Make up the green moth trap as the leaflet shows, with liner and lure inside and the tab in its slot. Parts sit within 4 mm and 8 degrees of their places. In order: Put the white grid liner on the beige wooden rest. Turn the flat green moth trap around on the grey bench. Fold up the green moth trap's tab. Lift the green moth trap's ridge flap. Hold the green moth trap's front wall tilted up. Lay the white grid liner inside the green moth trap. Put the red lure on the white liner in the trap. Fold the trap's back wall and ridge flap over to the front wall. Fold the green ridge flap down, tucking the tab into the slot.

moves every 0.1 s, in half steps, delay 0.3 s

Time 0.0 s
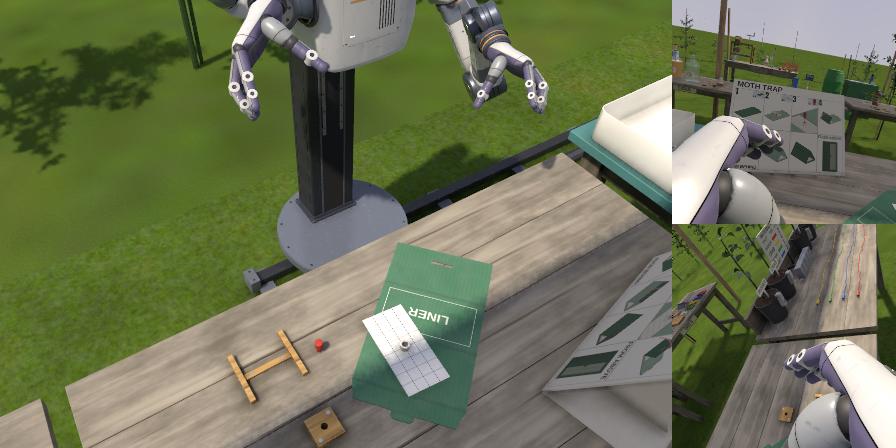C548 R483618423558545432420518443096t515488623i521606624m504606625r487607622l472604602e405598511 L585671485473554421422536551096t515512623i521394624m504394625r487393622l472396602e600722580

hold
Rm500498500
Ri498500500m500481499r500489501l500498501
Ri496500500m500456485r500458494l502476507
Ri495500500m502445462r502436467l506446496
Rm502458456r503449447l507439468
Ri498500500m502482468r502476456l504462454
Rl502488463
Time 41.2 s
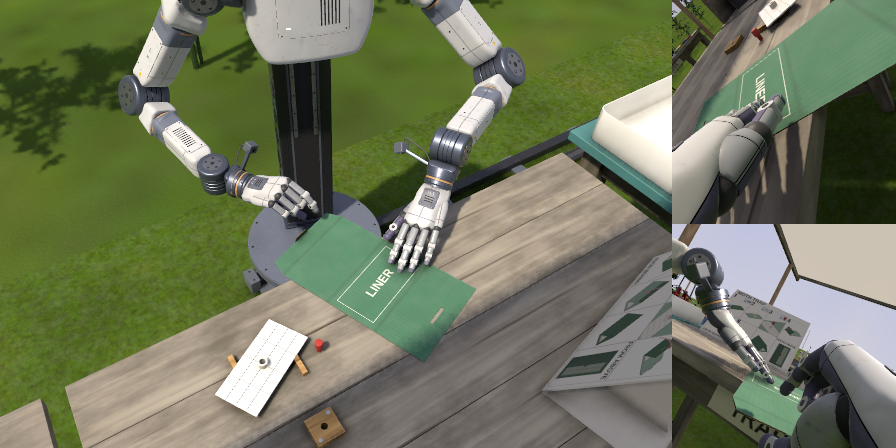C548 R484727465576560473548421462025t515519625i515575625m506543574r490540566l479539560e387709549 L541738452495599489546512588030t555396574i527355595m504347602r483355598l461379588e599695549

hold
hold
R506500494 Ll500501500
R515498487
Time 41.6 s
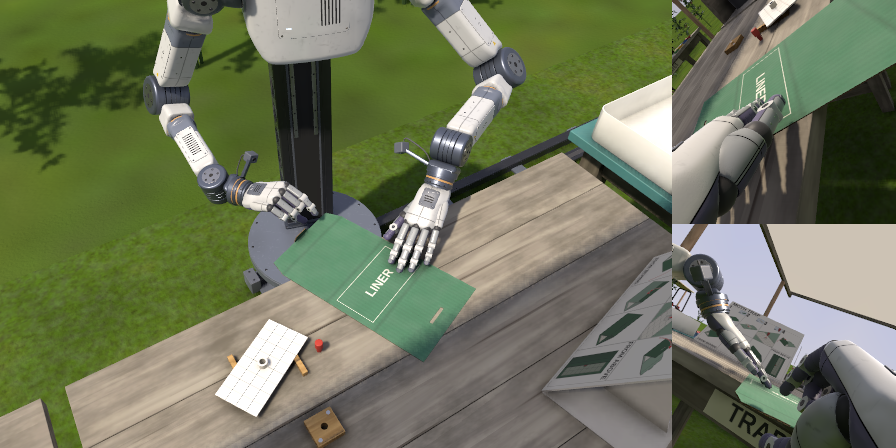C548 R484729465578555471545418465025t515519625i515575625m506543574r490540566l479539560e394712554 L541738452495599489546512588030t555396574i527355595m504347602r483355598l461379588e599695549

R526498477502498499500 Lm505511511
R533498471 Ll499496495
R535488470500498500500
R532472473
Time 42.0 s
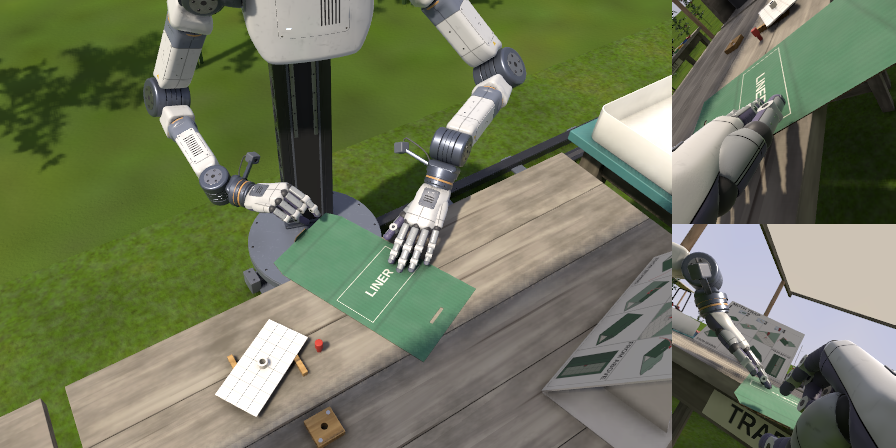C548 R487729463579555472545418465025t515519625i515575625m506543574r490540566l479539560e395713551 L542738452495599489546512588030t555396574i527355595m504347602r483355598l461382591e599695549

R525448480497498499500
R519430481
R521420481499500496500e467482441
R528418477499500496500 Lm505510510
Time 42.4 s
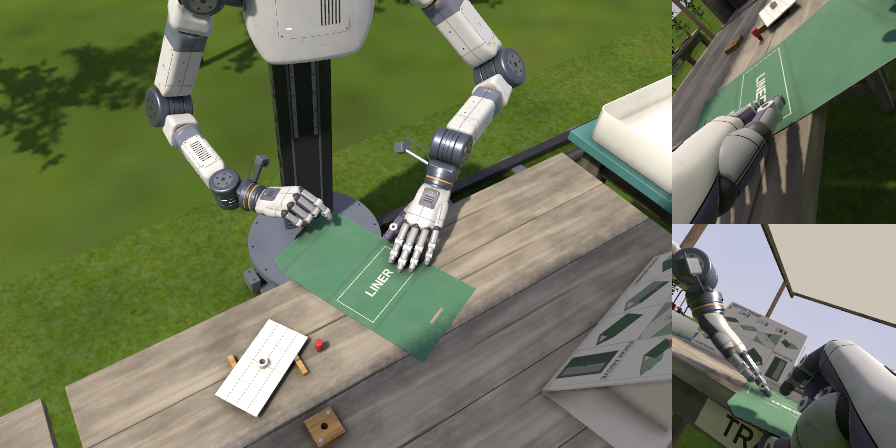C548 R493723458579555472545418466025t515519625i515575625m506543574r490540566l479539560e396714542 L542738452495599489546513588030t555396574i527355595m504347602r483355598l461379588e599695549

R539424469497500497500t500502499
R547430462497500497500t500503499
R554442458497500497500
R558452452497500497500
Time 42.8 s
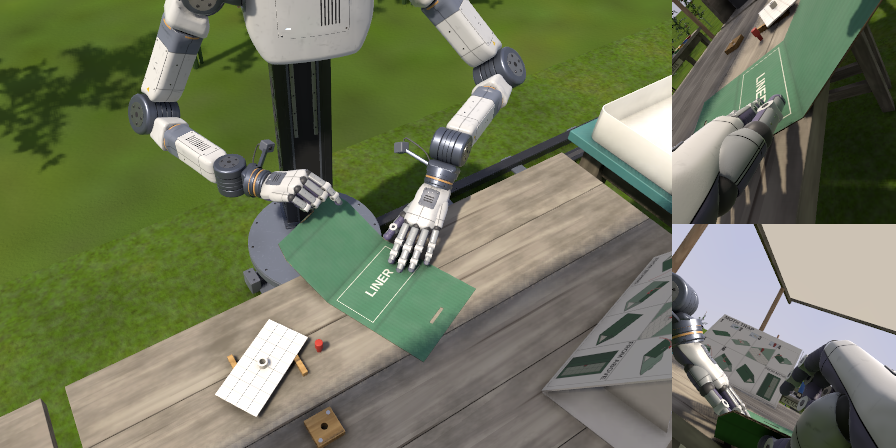C548 R499707453580553472544416467026t515518625i515575625m506543574r490540566l479539560e390710528 L541738452495599489546512588030t555396574i527355595m504347602r483355598l461379588e599695549

R560464452499500496500t500503500
R558474457499500496500e533478423
R537484478500498500500e499454423
R506496498504500505500e456420419
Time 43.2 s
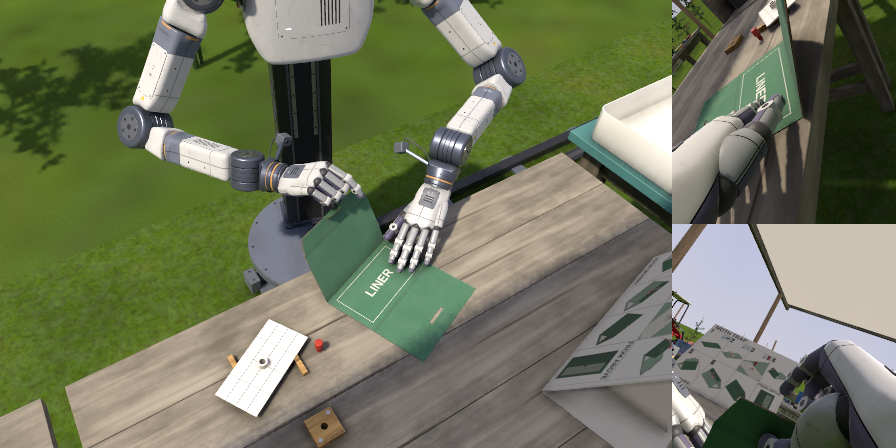C548 R510697444581550471542415469025t515519624i515575625m506543574r490540566l479539560e393705508 L542738452495599489546512588031t555396574i527355595m504346602r483355598l461379588e599695549

R472512517509500514500e425384421
R455520529514500517500e424378438
R447530533517500522500 L499510504
R447542539521500527500 L499506504
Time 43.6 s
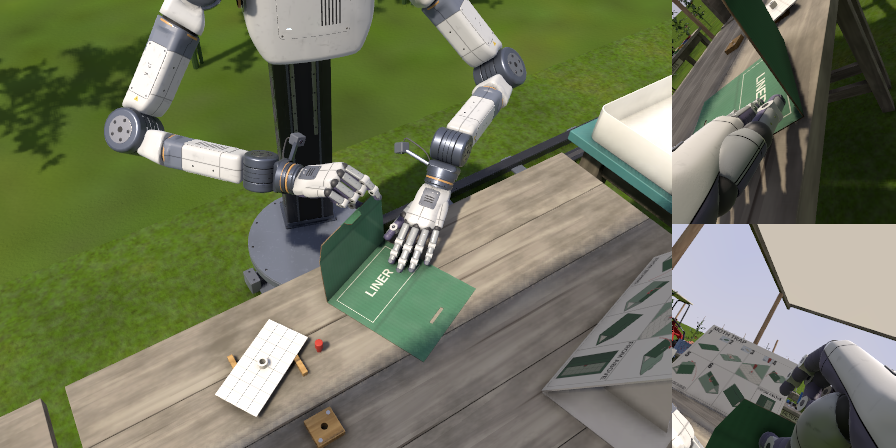C548 R513696443580554473545417467023t515521624i515575625m506543574r490540566l479539560e387690492 L542738452494599489546513588031t555396574i527355595m505346602r483355598l460379588e599695549

R447546539522500531500t500499500 L501500502
R454544533521500527500 L500490500m504511510
R466534525517500520500 L503480501m503510509
R480522517510498513500t500499500 L503468503m501507507
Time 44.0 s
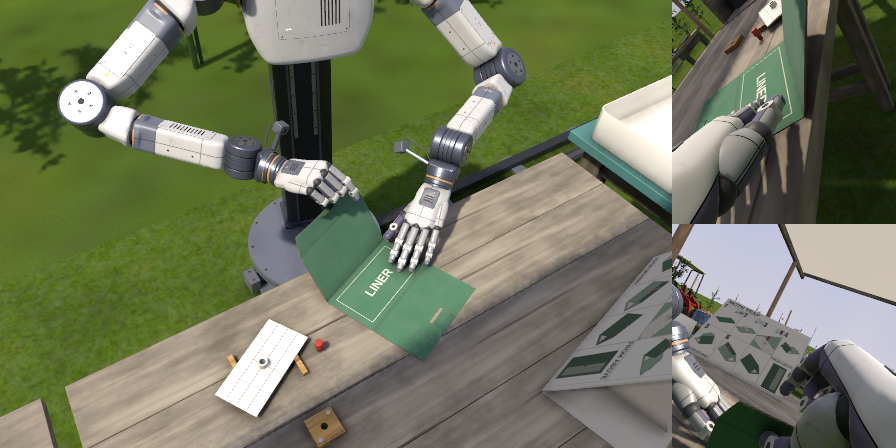C548 R502703451569570480558431456023t515521624i515575625m506543574r490540566l479539560e376668485 L542738452495599489547512588030t555396574i527355595m506348603r483355598l460379588e599695548

R490508507 L509460510m500506505
L520454523m498495496
R501502502501500502500 L532454542m497492492
L543456556m497491491l500501500
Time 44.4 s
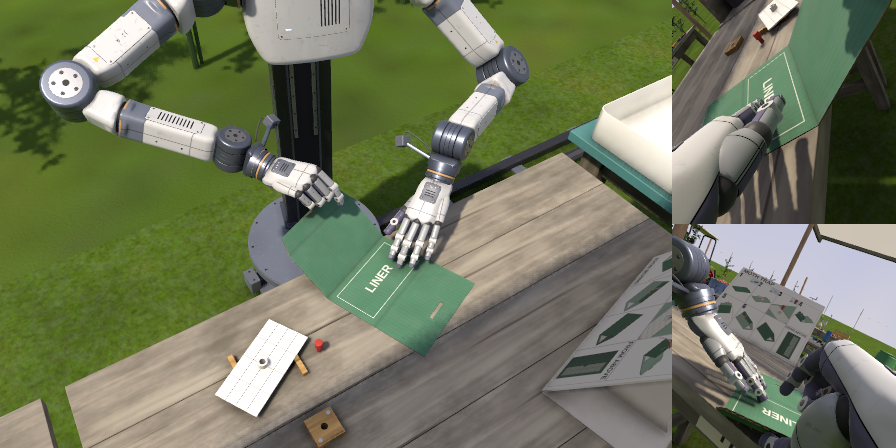C548 R497708454561578486564441452024t515519624i515575625m506543574r490540566l479539560e373661483 L542732453496600492547509588025t555396574i527355595m508357612r483355598l460379588e601693547

R503500501500500500500 L543464556m498495494
L534474542
L518484526l499496495
L507492510
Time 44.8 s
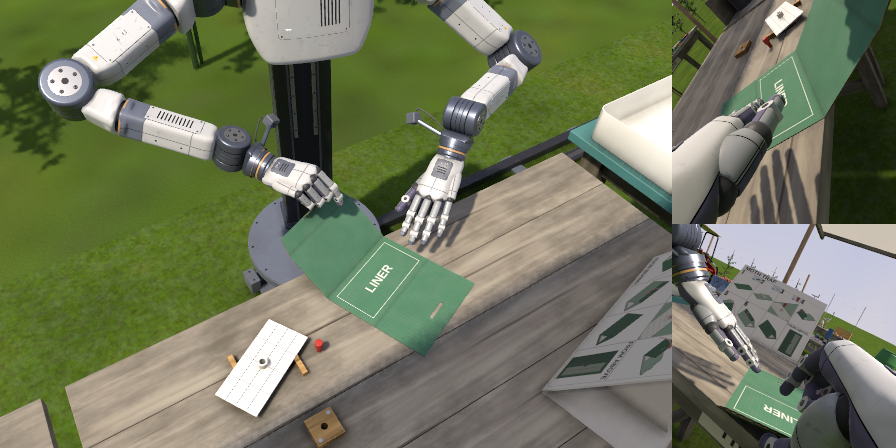C548 R497708455561578486565441452025t515519624i515575625m506543574r490540566l479539560e374660483 L550723463496600492547509588030t555396574i527355595m505348603r483355598l461381590e609685556

R499500498
hold
hold
Lt502501501i499503504m499500501
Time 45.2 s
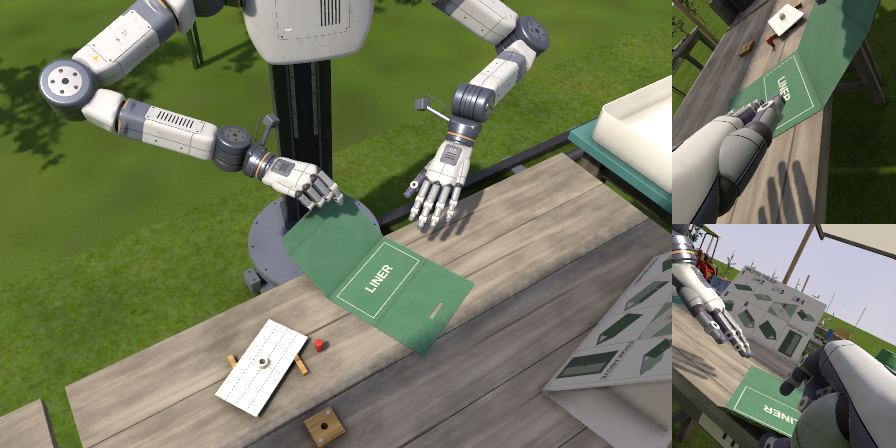C548 R497709455561578487565441451025t515519624i515575625m506543574r490540566l479539560e374660483 L552721466496600492547509588030t555396574i527355595m505347602r483355598l460379588e612682560

Lt517516509i496510511m499514512r500507506
Lt522544528i492519518m499567523r501540522l502516511
Lt504573542i490532523m501601493r505587509l510556514
Lt463590542i493525516m502588458r507594467l517579487
Lt441577524i496521511m503544451r506561448l514562460
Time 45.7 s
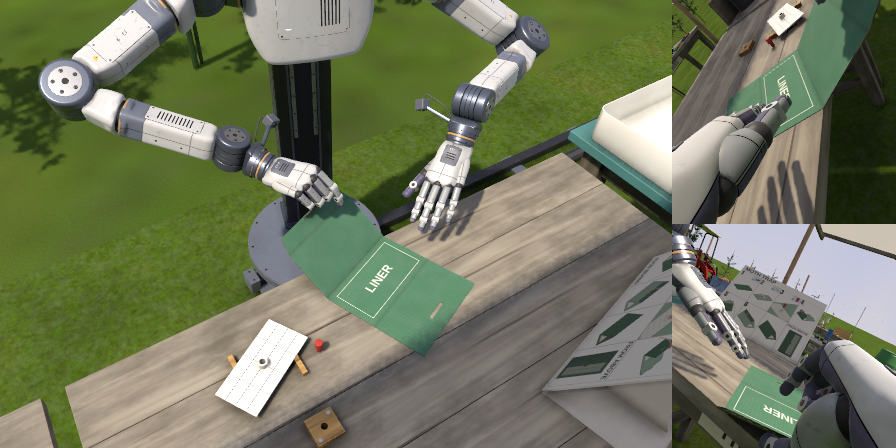C548 R497708455561578487565441451025t515519624i515575625m506543574r490540566l479539560e374660483 L552721466496600492547509588031t564404580i524361602m504355610r483360602l460380588e612682559

Lt455542508l512526459
Lt479522497
Lt490508497r500500496l502499494
L502500499501498502500t494491500i500510502l501499498
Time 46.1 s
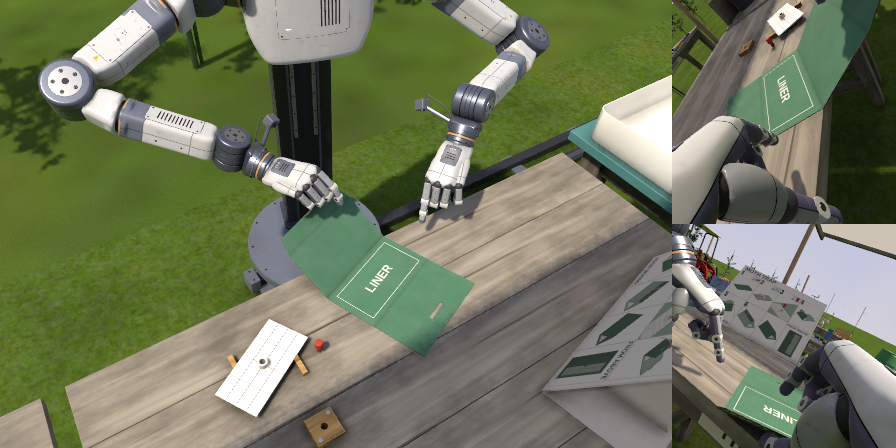C548 R497708455561578486565441451025t515519624i515575625m506543574r490540566l479539560e374660483 L552721466496600492547509588064t525504626i515393623m506456576r490460570l478462566e612682559

L503498495502494506500t495485501i500517502
L505494490505488509500t498485501i500515501
L505490484509480514500t499489500i500511500
L506486479510474520500t500489500i500510500
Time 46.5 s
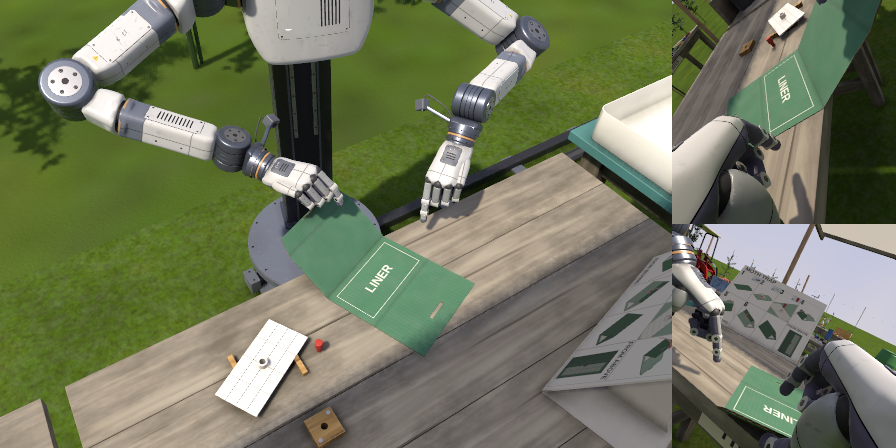C548 R497708455561578487565441451025t515519624i515575625m506543574r490540566l479539560e374660483 L552721466495600492547509588061t516505624i515400625m506457575r490460567l479461560e612682560

L507486477512472524500t500488500i500511500
L507488477512470524500t500489500i500511500
L509488476512470524500t500500499i500502500
L507490477512470524500t501493499i501509499m500500498r500500499l500500499
